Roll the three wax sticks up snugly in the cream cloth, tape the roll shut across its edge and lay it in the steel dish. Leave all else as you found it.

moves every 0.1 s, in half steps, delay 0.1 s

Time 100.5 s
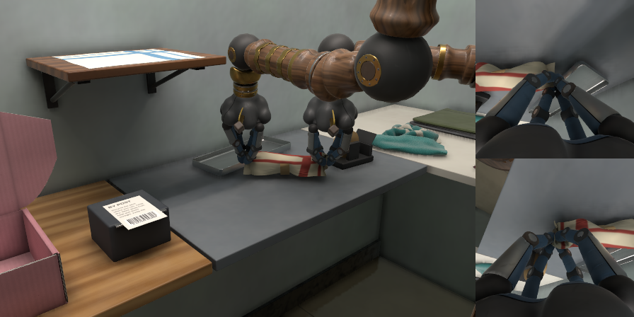C519 R559595507503597525440482578003t500490679i514499677m500512680r488502680e657524461 L507595515498598522419511442000t500508683i512503681m498490684r490500684e561523411

R495530456 L498528459494500506500
R498528465 L497528466496500504500
R498524473 L497526475
R501520482 L500520483
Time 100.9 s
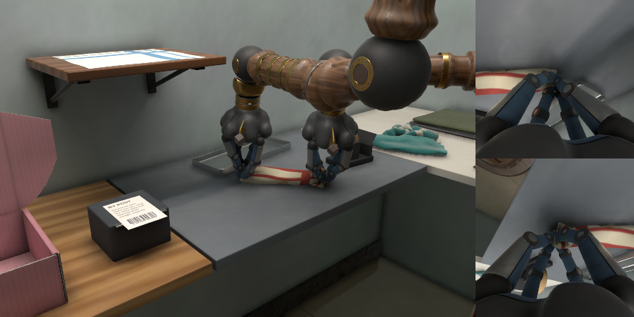C519 R558602498504596526440481578003t500490679i514499677m500512679r488502680e657524461 L505602506493598518419505442000t500508683i512502681m498490684r490500684e556523400

R501512490 L500512489
hold
R501498499 L501502499
R503490500 L501492499
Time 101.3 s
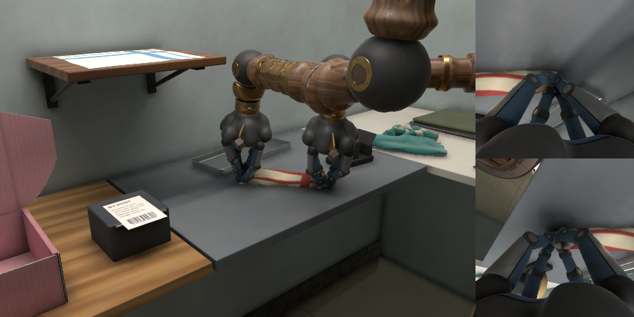C519 R558603497504596526440481578003t500490679i514499677m500512680r488502680e657524461 L505603505493598518419505442000t500508683i512502681m498490684r490500684e555523399

R503466500 L501468499
R501440499 L501442499
R501428499 L501428499
R501432499 L501430499
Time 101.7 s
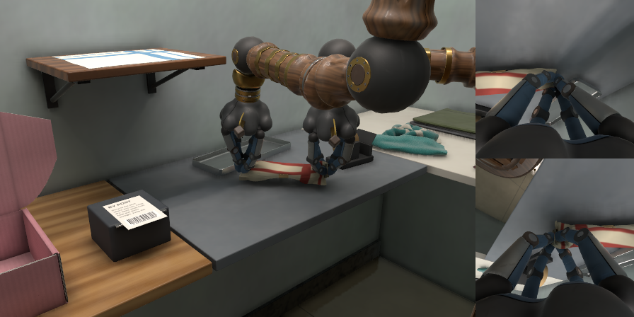C519 R558594497503597526440481578003t500490679i514499677m500512680r488502680e658524460 L505594505493598518419505442000t500508683i512502681m498490684r490500684e554523398

R501458499 L501456499
hold
L500498500
hold
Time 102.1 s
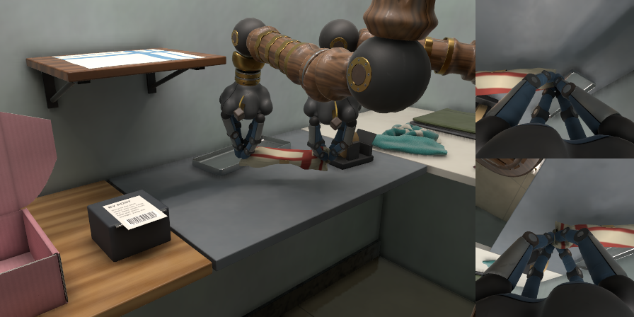C519 R558586497503597526440481578003t500490679i514499677m500512680r488502680e658524460 L505586504493598518419505442000t500508683i512502681m498490684r490500684e555523398

hold
R503500500
L503500500
hold
L503502500
hold
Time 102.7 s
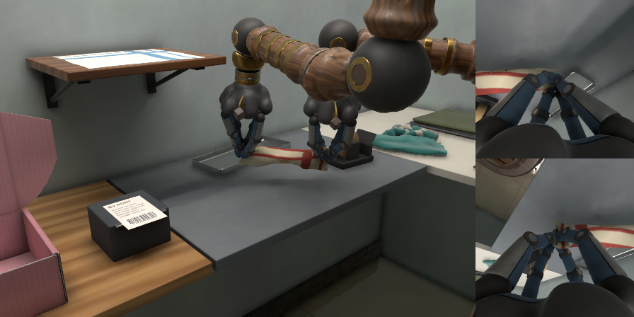C519 R558586497504597526440481578003t500490679i514499677m500512680r488502680e658524460 L505586505493598518419505442000t500508683i512502681m498490684r490500684e555523399

hold
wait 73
R501500504500498500500 L499500501500498500500
R493500535497486500500 L490500510501484499500
R484500571497472500500 L482498519500472497500
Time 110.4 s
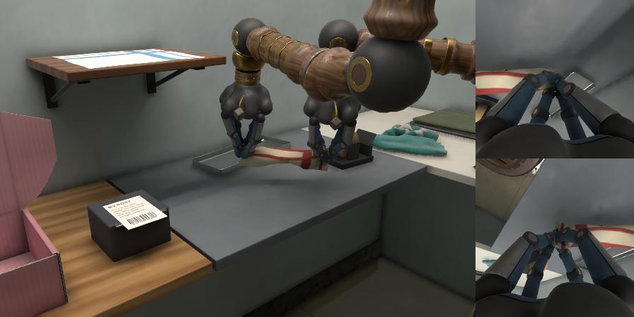C519 R558586497504597526440482577003t500490679i514499677m500512680r488502680e658524460 L505586505493598518419505441000t500508683i512502681m498490684r490500684e555523399

R481500588497466500500 L480500523500466497500
R479500589497464500500 L482500524500464497500
R475498588497464500500 L483498523501466499500e524492555
R472500585497466500500 L485498524501466499500e524490552
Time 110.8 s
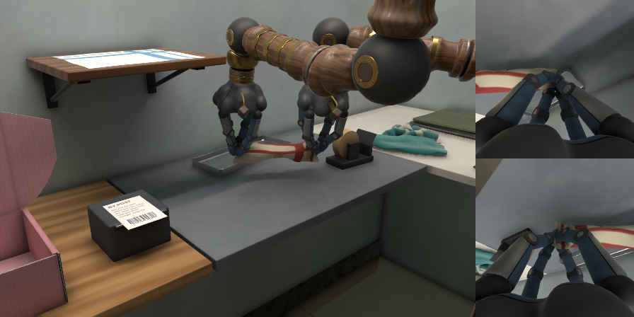C519 R554586515498597523423484561003t500490679i514498677m500512680r488502680e653524465 L501586510492598516436507423000t500508683i512502681m498490684r490500684e560523409

R471498586497466500500 L490500524501464499500e520490551
R470498588497466500500 L487500527501464499500e519490552
R464500594497466500500 L488500535501466499500
R458502599499464501500 L486500543501466499500
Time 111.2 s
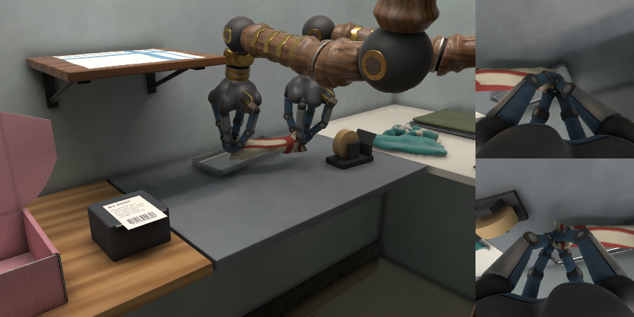C519 R547586535493598519409486539003t500490679i514498677m500512679r488502680e645523475 L498586516490598514459509409000t500508683i512502681m498490684r490500684e565520421

R454502606499466499500 L486502551501466499500
R450502608499466499500 L486504554501466499500
R448502606497466500500 L488504552503466500500
R453508594499468501500 L490508550503468500500
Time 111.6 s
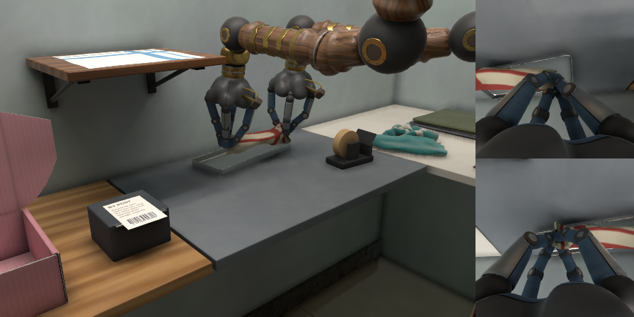C519 R537586559490598515402488514002t500490679i514498677m500512679r488503680e632517492 L494586527489599512485510402000t500508683i512502681m498490684r490500684e568515438

R468522561500478500500 L495522534503478500500
R486536528 L497536517
R497544506501498501500 L500544503501498501500
R501544499 L501544499e496496507
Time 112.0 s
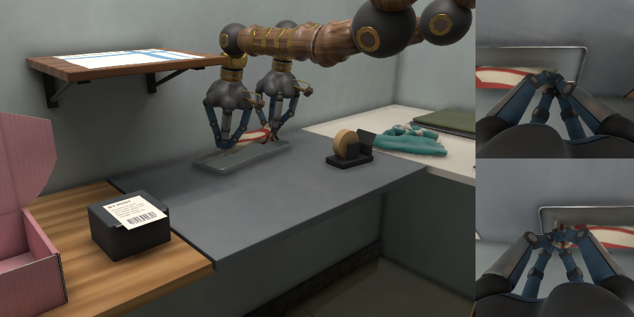C519 R530591574488599511401488497002t500490679i514498677m500512679r488503680e623510506 L493591535487599511501512401000t500508683i512502681m498490684r490500684e568510447

R503544497 L501542496
R501538499 L501536499
R501522496 L500522497
L501506499
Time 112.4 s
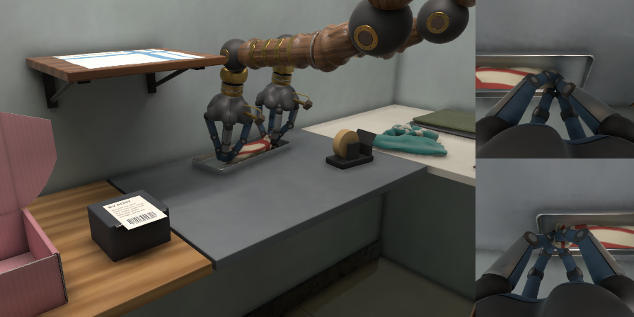C519 R530601574488599511401488497002t500490679i514498677m500512679r488503680e621509506 L493601536487598512501512401000t500508683i512502681m498490684r490500684e566510448

hold
R501500499
hold
hold
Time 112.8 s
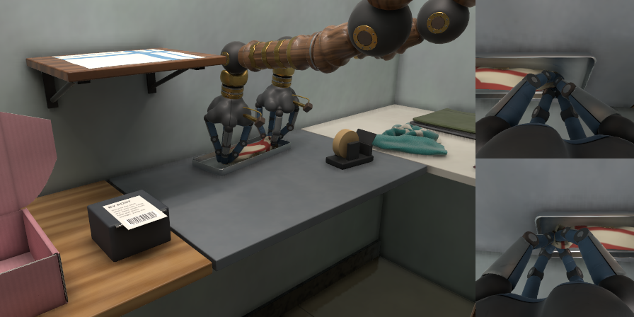C519 R530601574487598512401488497002t500490679i514498677m500512679r488503680e621510506 L493601535487598512501512401000t500508683i512502681m498490684r490500684e567510448

L500502497
hold
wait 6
R496494493 L494494492
R490488487 L489488486
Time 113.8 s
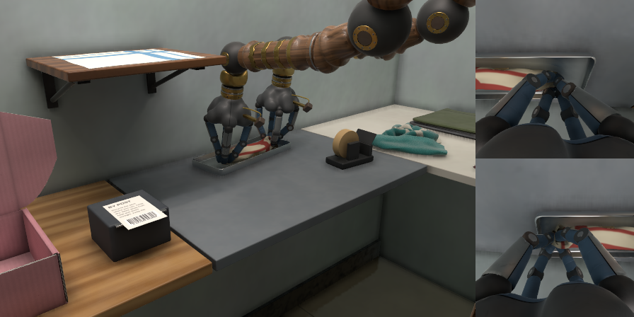C519 R530601574487599512401488497002t500490679i514498677m500512679r488503680e621510506 L493601535487598512501512401000t500508683i512502681m498490684r490500684e566510448

R484492485 L486494483
R483502483 L483502483
R486508486 L486508486
R494510492 L493512490
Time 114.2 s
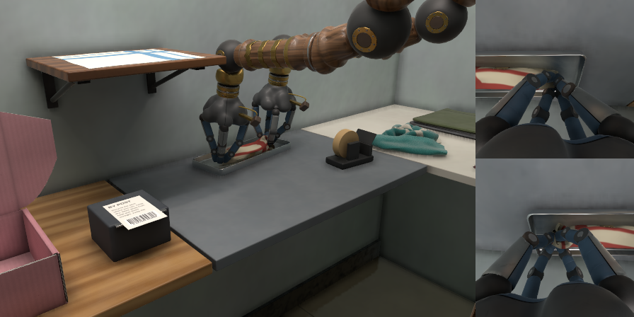C519 R526600571487599512401488497002t500490679i514498677m500512679r488503680e620509506 L489600532487598512501512401000t500508683i512502681m498490684r490500684e566511447

R499508496
hold
hold
R501500499
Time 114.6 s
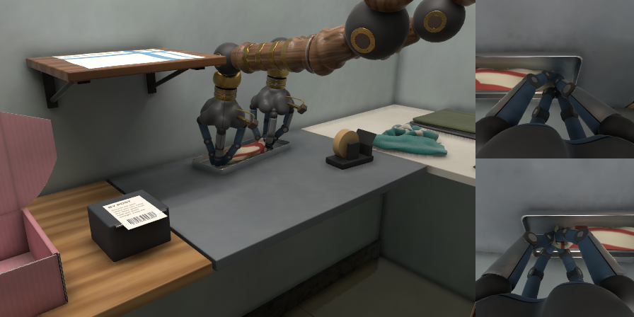C519 R525601570487598512401488497002t500490679i514498677m500512679r488503680e619509506 L488601531487598512501512401000t500508683i512502681m498490684r490500684e565511446

Rt500522485i474502482r534497476 Li464498474m502541474r540500475
R503500500t500512490i484502488m500480484r522497484 L500500497t500481489i477498482m502529482r529500483
R503498500t500491498i504502498m500506498r497497495 L499500496t500504496i505498497m502501493r502500493
R504494501t500479500i518502502m500520502r477497502 L499496496t500525497i518498499m502480497r479500496
R506488503t500481500i521502503m500525501r475498500 L497488494t500528497i522498501m502476497r476501497
R507474504t500481501i519501504m500522501 L496474493t500522498i523498499m501473498
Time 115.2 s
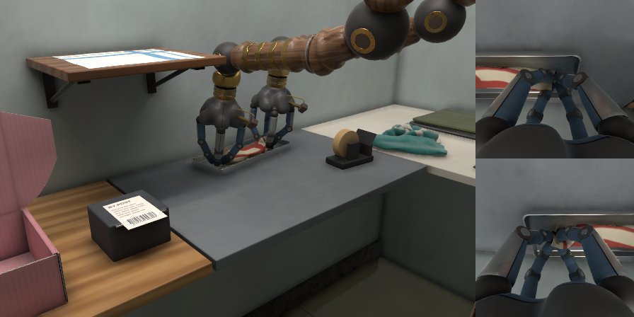C519 R526600571487599512401488497033t500473678i527500677m500526679r474500679e620509506 L488600531487598512501512401029t500526680i525500679m500478680r478500680e565511446

R510460504t500491501i509500502m500510500r491500500 L496460490t500509499i511500499m500486498r487500499
R521448498t500496501i502500501 L504448479i503500499m500496499e514506489
R534440488m500499500 L514440466
R546434476r501500500 L529434453
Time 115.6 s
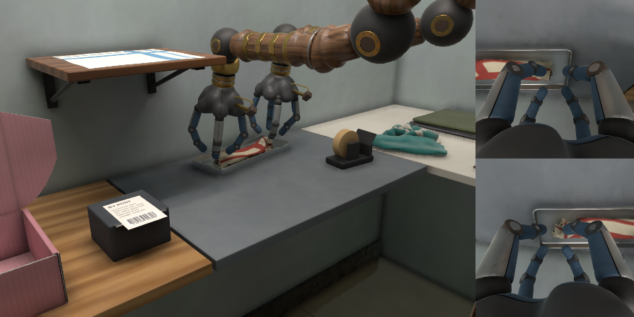C519 R530589570487598512401487497051t500465679i535500679m500536679r464500679e625512503 L488589527487598512501512401051t500535679i535500679m500464679r466500679e568513441

R559432466 L538430442
R566430461 L542430437
R563434464 L541436442
R538462479 L525462463
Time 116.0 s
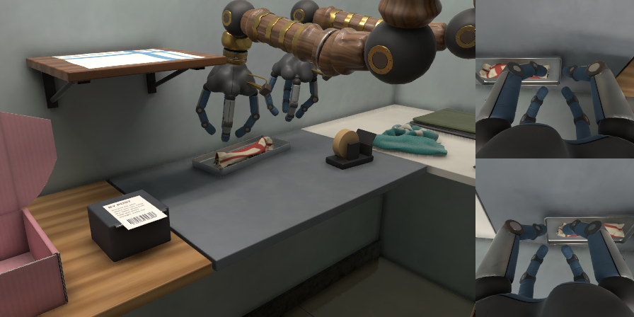C519 R544573562486598512401487497050t500465679i535500679m500535679r465500679e636518492 L497573514486598513501513401051t500535679i535500679m500465679r465500679e568520422

L508490486
R501504501
R500502500
hold
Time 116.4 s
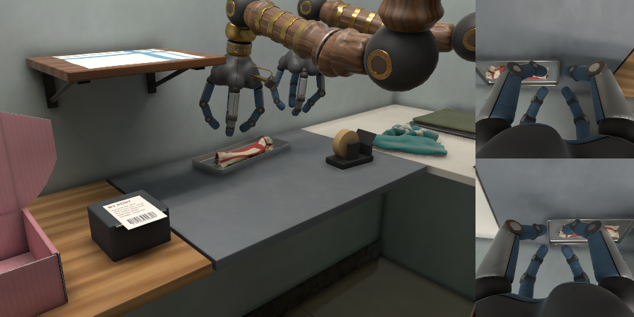C519 R545572562487598512401487497050t500465679i535500679m500535679r465500679e636518492 L497572512487598512501512401051t500535679i535500679m500465679r465500679e567520421

hold
L501500499
hold
hold
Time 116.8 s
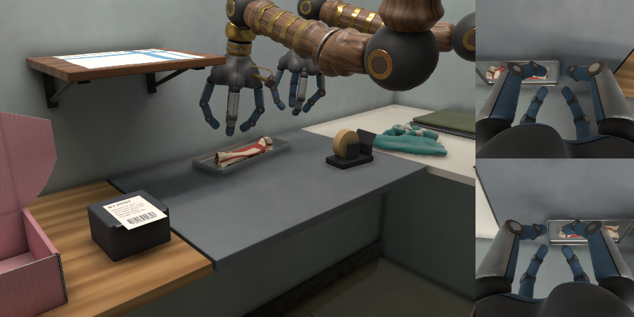C519 R545572562487598512401488497050t500465679i535500679m500535679r465500679e636518492 L497571512487598512501512401051t500535679i535500679m500465679r465500679e567520421

hold
hold
hold
hold
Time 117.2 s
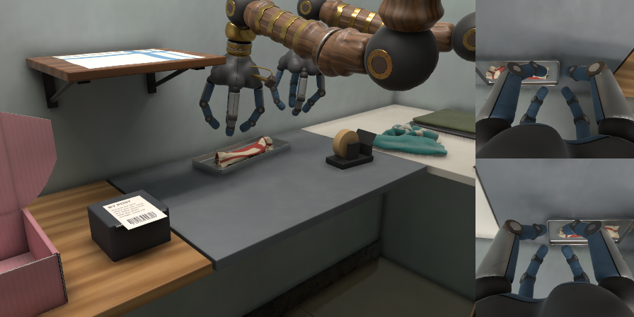C519 R545572562487598512401488497050t500465679i535500679m500535679r465500679e636518492 L497571512487598512501512401051t500535679i535500679m500465679r465500679e567520421

hold
hold
hold
hold
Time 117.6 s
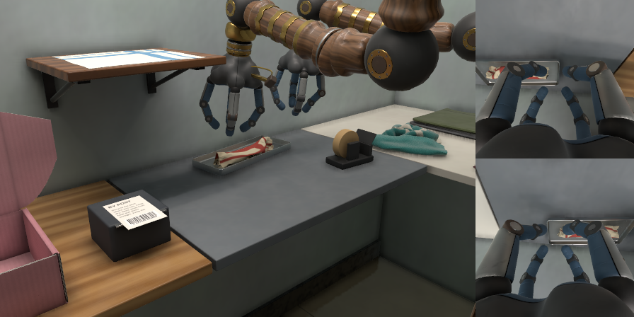C519 R545572562487599512401488497050t500465679i535500679m500535679r465500679e636518492 L497571512487598512501512401051t500535679i535500679m500465679r465500679e567520421

done
